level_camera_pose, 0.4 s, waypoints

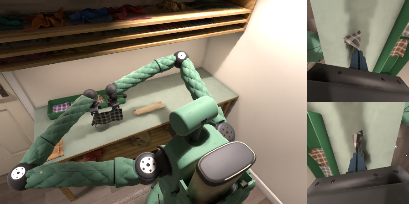R -258 893 876, -9 98 15, 53 17 -83, 2. L -373 891 819, -6 98 17, -33 -18 93, 2. Base. Camera 1045, 3 68 74, 100 -4 0
R436723469491598515553517417002 L407723455494598517467482593002 B500500500

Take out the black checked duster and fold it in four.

R427723467477595520568530433000 L398723453498595531490469595000
